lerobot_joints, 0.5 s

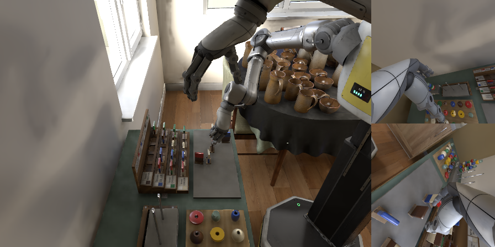R joints -6 71 -37 126 21 -37 -9, 454 -398 101, 35 -36 -87, 49 86 -16, 31, tips 13 18 134, 16 83 135, 7 47 80, -11 43 71. L joints 114 31 -72 71 -100 87 -116, 648 -89 599, 0 0 -100, -100 0 0, 104, tips 9 10 133, 25 -112 135, 6 -113 135, -11 -113 131. Torso joints 864. Base. Camera 898 336 888, -30 -71 -64, -91 41 -3
{"right_j1.pos": -6.1, "right_j2.pos": 71.3, "right_j3.pos": -37.2, "right_j4.pos": 125.8, "right_j5.pos": 21.3, "right_j6.pos": -37.5, "right_j7.pos": -8.8, "right_grip.pos": 30, "right_thumb_x.pos": 13.3, "right_thumb_y.pos": 18.3, "right_thumb_z.pos": 134.0, "right_index_x.pos": 16.3, "right_index_y.pos": 83.0, "right_index_z.pos": 135.4, "right_middle_x.pos": 6.7, "right_middle_y.pos": 47.4, "right_middle_z.pos": 80.0, "right_ring_x.pos": -10.6, "right_ring_y.pos": 43.4, "right_ring_z.pos": 70.9, "left_j1.pos": 113.7, "left_j2.pos": 31.0, "left_j3.pos": -72.1, "left_j4.pos": 70.8, "left_j5.pos": -100.2, "left_j6.pos": 87.4, "left_j7.pos": -115.6, "left_grip.pos": 100, "left_thumb_x.pos": 8.8, "left_thumb_y.pos": 9.9, "left_thumb_z.pos": 133.1, "left_index_x.pos": 24.9, "left_index_y.pos": -112.5, "left_index_z.pos": 134.8, "left_middle_x.pos": 6.5, "left_middle_y.pos": -112.6, "left_middle_z.pos": 135.3, "left_ring_x.pos": -11.4, "left_ring_y.pos": -113.3, "left_ring_z.pos": 131.3, "t1.pos": 864.4, "forward.pos": 0.0, "left.pos": 0.0, "turn_left.pos": 0.0}

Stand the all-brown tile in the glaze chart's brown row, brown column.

{"right_j1.pos": -5.9, "right_j2.pos": 68.4, "right_j3.pos": -38.9, "right_j4.pos": 122.0, "right_j5.pos": 20.1, "right_j6.pos": -35.4, "right_j7.pos": -10.6, "right_grip.pos": 21, "right_thumb_x.pos": 14.3, "right_thumb_y.pos": 24.3, "right_thumb_z.pos": 134.0, "right_index_x.pos": 16.3, "right_index_y.pos": 76.0, "right_index_z.pos": 135.4, "right_middle_x.pos": 6.5, "right_middle_y.pos": 47.7, "right_middle_z.pos": 79.3, "right_ring_x.pos": -10.6, "right_ring_y.pos": 43.3, "right_ring_z.pos": 70.9, "left_j1.pos": 113.7, "left_j2.pos": 31.0, "left_j3.pos": -72.1, "left_j4.pos": 70.8, "left_j5.pos": -100.2, "left_j6.pos": 87.4, "left_j7.pos": -115.6, "left_grip.pos": 100, "left_thumb_x.pos": 8.8, "left_thumb_y.pos": 9.9, "left_thumb_z.pos": 133.1, "left_index_x.pos": 24.9, "left_index_y.pos": -112.5, "left_index_z.pos": 134.8, "left_middle_x.pos": 6.5, "left_middle_y.pos": -112.6, "left_middle_z.pos": 135.3, "left_ring_x.pos": -11.4, "left_ring_y.pos": -113.3, "left_ring_z.pos": 131.3, "t1.pos": 864.4, "forward.pos": 0.1, "left.pos": -0.1, "turn_left.pos": 0.0}
